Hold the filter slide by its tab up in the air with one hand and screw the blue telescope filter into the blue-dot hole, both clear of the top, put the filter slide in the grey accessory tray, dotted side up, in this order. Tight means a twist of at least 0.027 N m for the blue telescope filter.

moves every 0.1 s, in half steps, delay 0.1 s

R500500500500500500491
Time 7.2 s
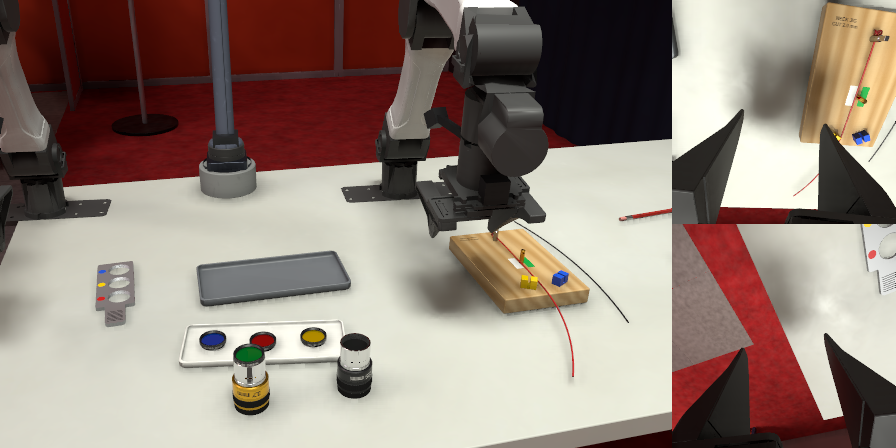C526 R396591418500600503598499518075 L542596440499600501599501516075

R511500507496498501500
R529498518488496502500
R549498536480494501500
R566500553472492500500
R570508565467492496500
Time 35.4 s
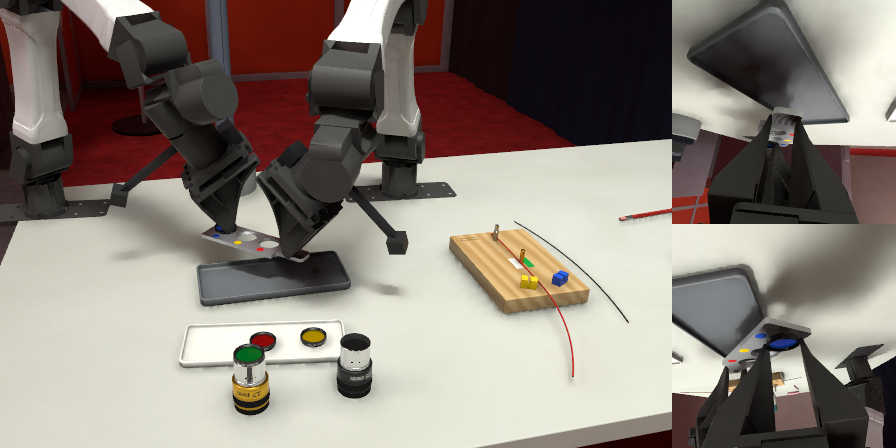C526 R465603458552584516470500595030 L483604445437575520456487411023

R486504502497624510500
R488504504499624508500
R491504505499624508500
R491504507499626508500
R491504509497626508500
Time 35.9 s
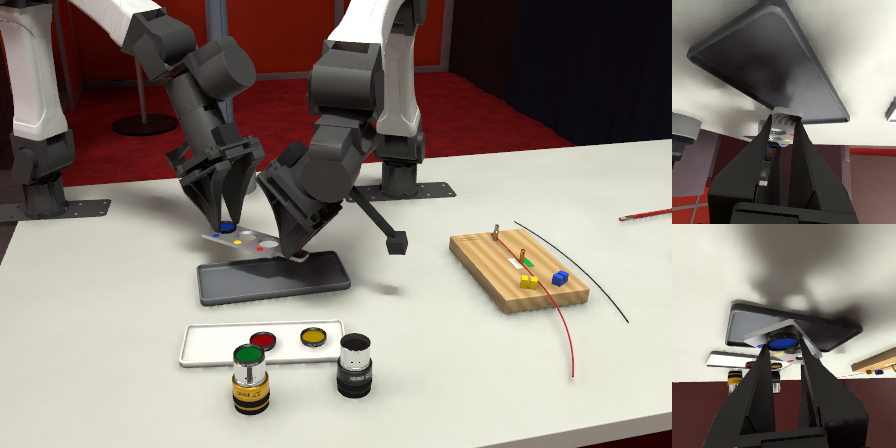C526 R464603457534586462569505572030 L484604445437575521456487411023

R493504511497624506500
R495504511497620506500
R498504512499598506500
R500506512501570504500
R501506510502536502500
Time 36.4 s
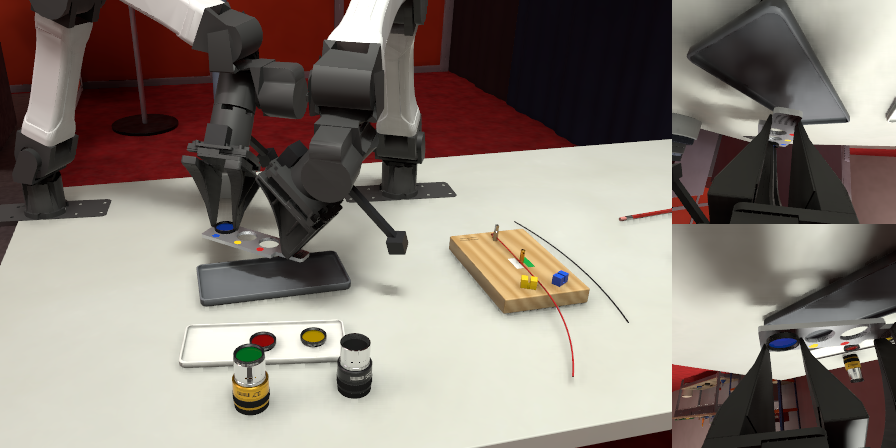C526 R462603458480584450597511480030 L484604445437575521456487411023

hold
R505508509504502499500
hold
hold
R505508507504500499511
R505508507
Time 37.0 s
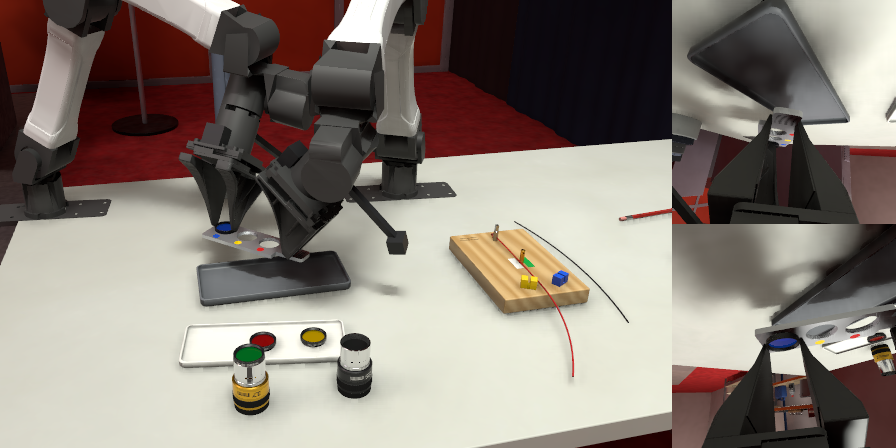C526 R461603458472584453593511464030 L484604445437575521456487411023

hold
hold
R505506507504494499500
R503502504506452497500
R500500500508408497500
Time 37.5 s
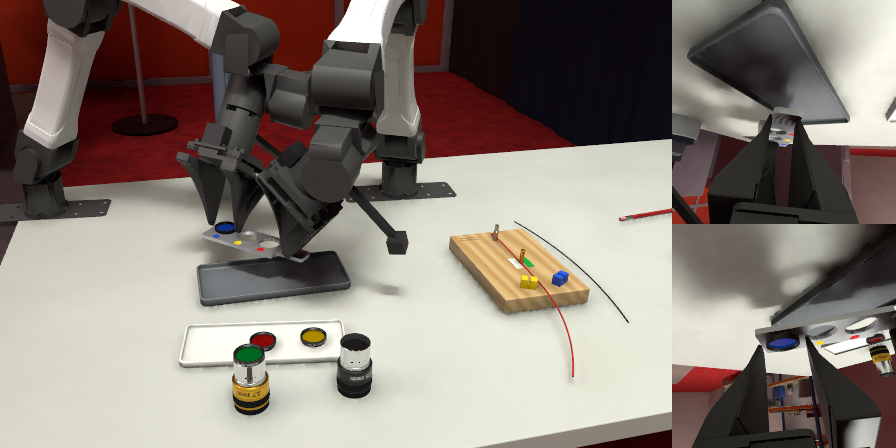C526 R462603458474584453594511468041 L484604445437575520456487411023

R500496500508380497500
R506496499507374495500
R506496497505374493500
R506496497505374493500
R508496499503376494500
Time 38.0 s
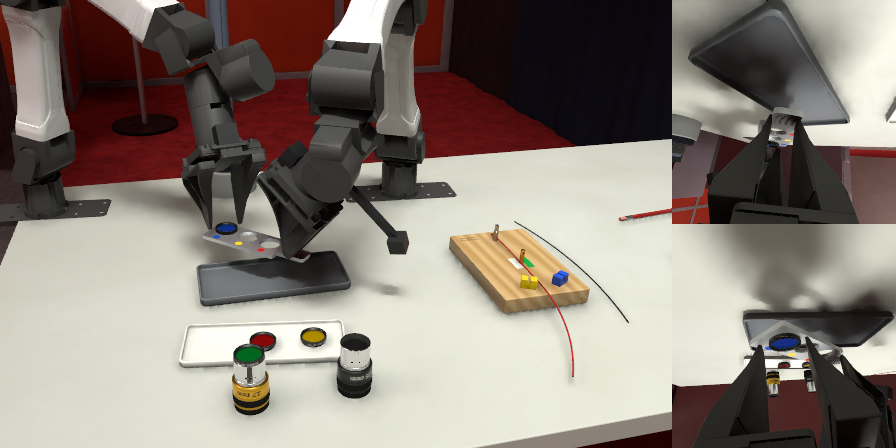C526 R462603458526587458577507563041 L484604445437575520456487411023

R508496501505376491500
R508496501505376491500
R510494501507376491500
R510494503507376491500
R508496503507378491500
